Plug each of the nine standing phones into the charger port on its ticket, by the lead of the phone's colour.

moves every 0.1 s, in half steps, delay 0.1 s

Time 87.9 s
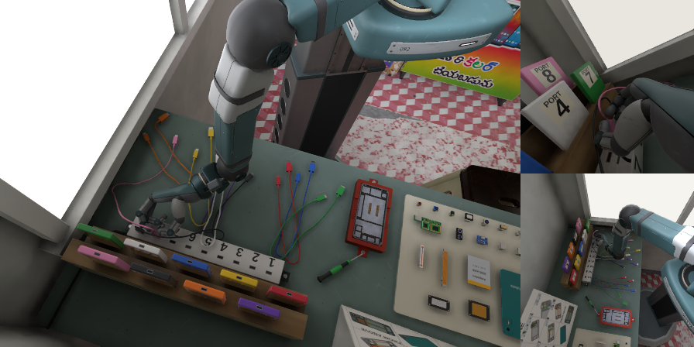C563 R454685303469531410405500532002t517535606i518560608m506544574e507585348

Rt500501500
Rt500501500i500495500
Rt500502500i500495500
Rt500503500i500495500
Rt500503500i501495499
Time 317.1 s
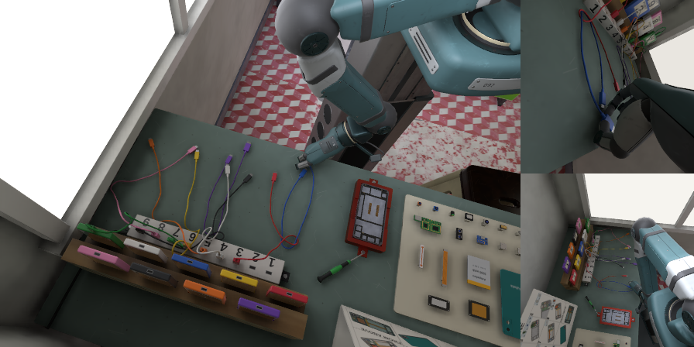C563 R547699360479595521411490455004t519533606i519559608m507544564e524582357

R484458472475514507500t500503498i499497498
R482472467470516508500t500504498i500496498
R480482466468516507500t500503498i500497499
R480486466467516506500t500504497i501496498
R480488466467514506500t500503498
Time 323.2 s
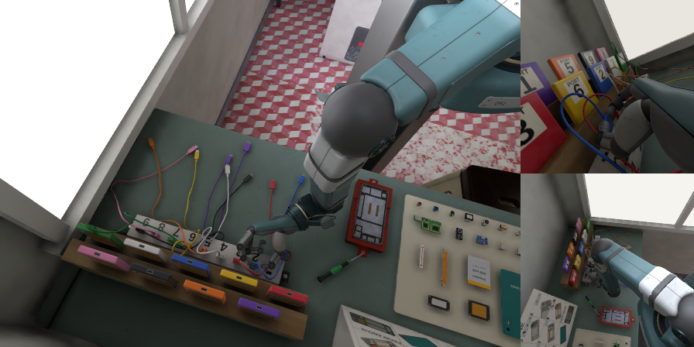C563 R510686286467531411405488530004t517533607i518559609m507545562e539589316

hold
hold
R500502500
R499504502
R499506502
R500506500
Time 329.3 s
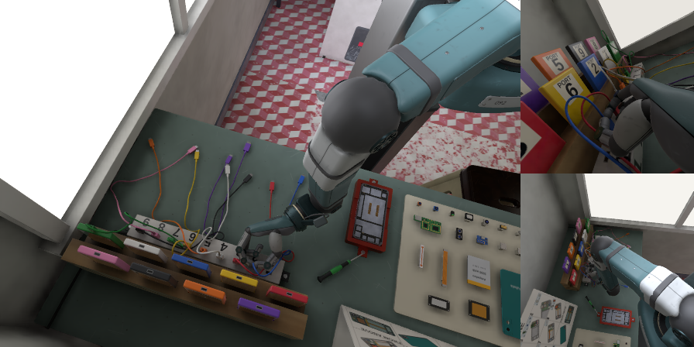C563 R508687285469532410405500532000t520537605i521551608m507543568e539587315

R502498501t497498501i498506500m499500506
R502500501t498496501i498509500m499500506
Rt498495502i498509501
hold
Rt499497501i499504501
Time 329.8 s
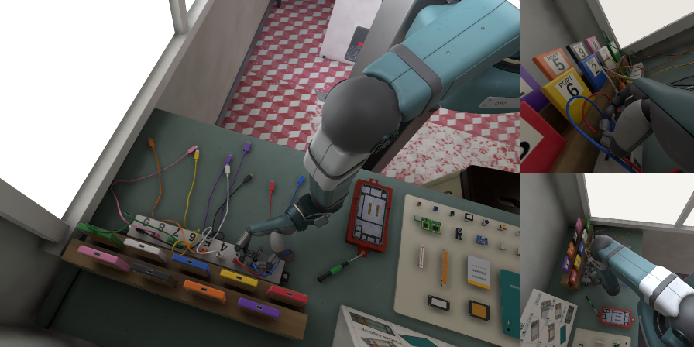C563 R509687285469532410405500532003t518533606i519559607m506543574e539586315

R501500503
R508494526500504500500t499499500i498503501
R516486553502508501500t500501499
R516470573509512500500t500501500i500499500
R510458579518512501500
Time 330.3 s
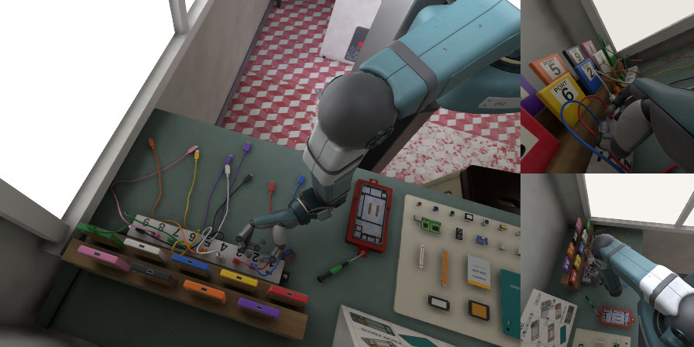C563 R511685293465534412407499536006t517532606i518563608m506543574e536584319

R492466571526510503500
R474482559533508507500t500497500i499503500
R461492552537504507500
R457498547538502506500
R456500544538500506500
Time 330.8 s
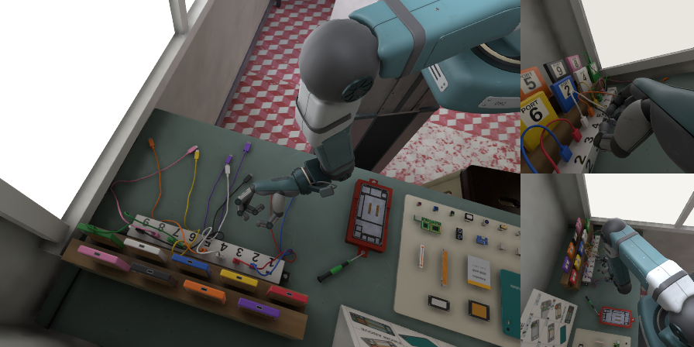C563 R504680312457557430410482540009t517530607i517565608m506543574e529573331

R455502543538500506500i500500499
R453504542537498503500
R453506542537498503500
R453504542537496503500
R453506542538494501500
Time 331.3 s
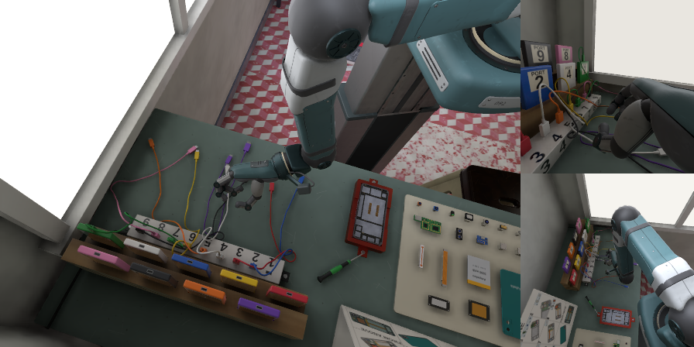C563 R493681323456574450410467530009t517530607i518565608m506543574e525566340

R453506542538494498500
R451508541538492498500
R451508541538492498500
R451508541538490498500
R452508540536490497500
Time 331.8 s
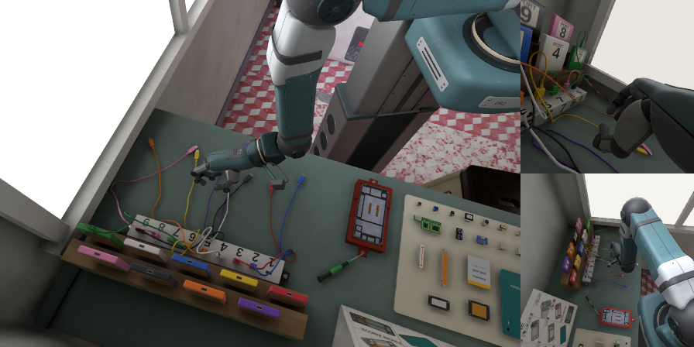C563 R480684334459588476409461511009t517530607i518565608m506543574e524561348

R451508541536488497500
R452508540536488497500
R452508540535486495500
R452510540535486495500
R452510540535486495500
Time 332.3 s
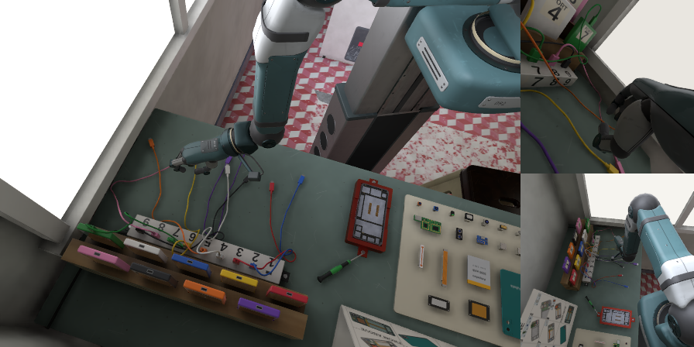C563 R467687346463593502408464487009t517530607i518565608m506543574e523560354

R452510540535484495500
R452510540533484494500
R452512540533484494500
R452512540533482494500
R452512540533482494500
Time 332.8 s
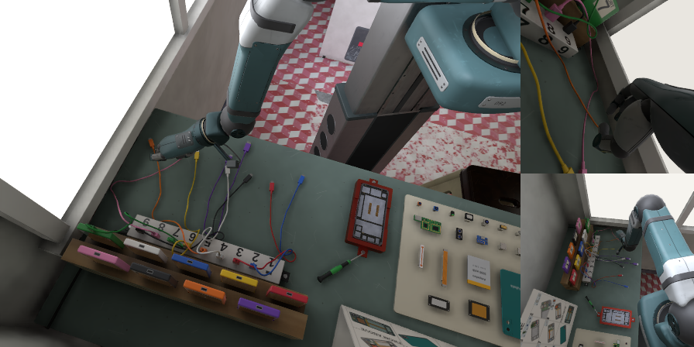C563 R454690357466590526410477463009t517530607i518565608m506543574e523564359

R456510537531482495500
R464508530524486495500
R473506524518490497500
R486502513511494497500
hold
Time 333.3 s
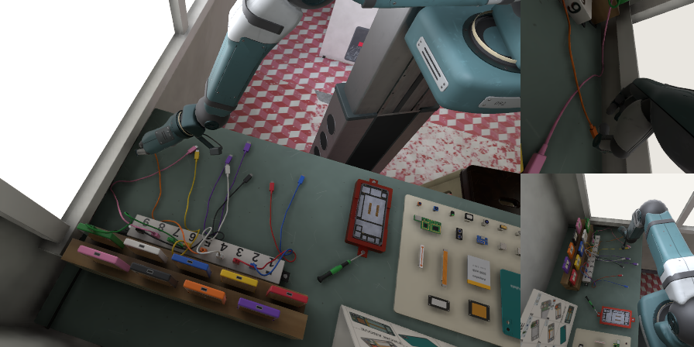C563 R444692366466584542415492447009t517530607i518565608m506543574e523568362

hold
hold
hold
R493508508
R487516518502502501500
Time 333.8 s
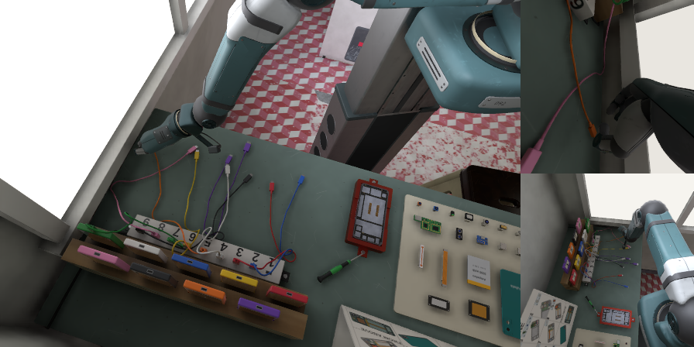C563 R444692367466584542415492447009t517530607i518565608m506543574e523569362

R481524526501504503500
R480528528
R486526520502502501500
R491520511
R495518504
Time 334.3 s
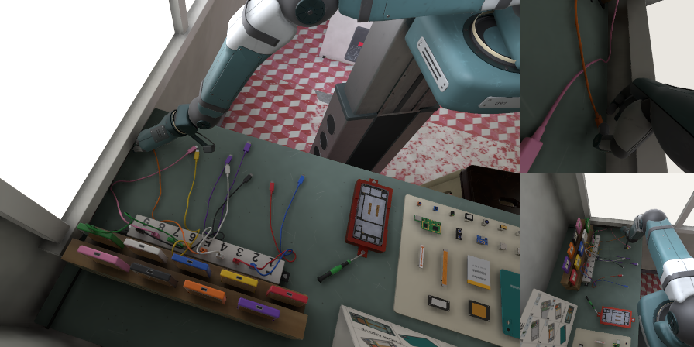C563 R440699372466583544414492449009t517530607i518565608m506543574e524579364

R497516501m501501501
R500510500
R502506501
R502506501
Rt501504500i501495500m499500500
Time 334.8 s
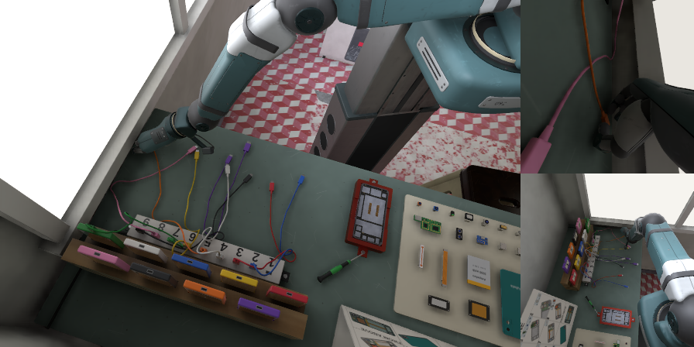C563 R440701372466583544414492449009t517530606i518565608m507544575e525582364

hold
Ri500495500
Rt501502501i500495500
Rt501502501i500495500
Rt501498501i501495500
